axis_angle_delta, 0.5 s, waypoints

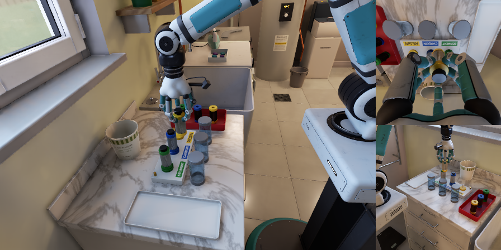R 599 -55 243, 0 1 -100, 87 50 0, 33, tips 0 -23 146, 24 -7 146, 15 20 146, -15 20 146, -22 -7 145. Base. Camera 479 557 650, 12 -80 -59, -99 -9 -8

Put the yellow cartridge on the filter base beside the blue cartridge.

position: 3.4 -11.1 -1.4; rotation: -0.92 -0.38 -0.04 0.4; gripper: 1.8; thumb: 0.0 3.0 -2.0; index: -4.2 1.1 -3.3; middle: -2.6 -3.5 -3.4; ring: 2.6 -3.2 -3.2; little: 3.8 1.2 -3.1
base: 0.0 0.0 0.0
